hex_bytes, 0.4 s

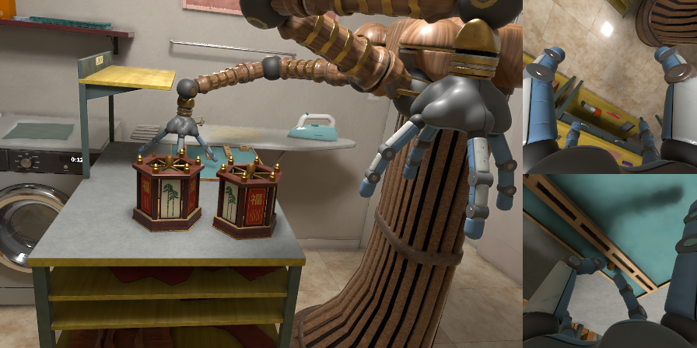R -282 501 1521, -8 100 -2, 19 0 -98, 27, tips 0 -24 179, 146 0 157, 0 23 178, -146 0 157. L 296 203 570, 0 100 0, -2 0 100, 195, tips 0 110 179, 110 0 179, 0 -110 179, -110 0 179. Base. Camera 544, 3 33 94, 99 -10 0

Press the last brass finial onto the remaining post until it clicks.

8047FE88F800800800DB8800800800800800800800800800800800800800800800800800800000800800800800800800800800800800800800800800800
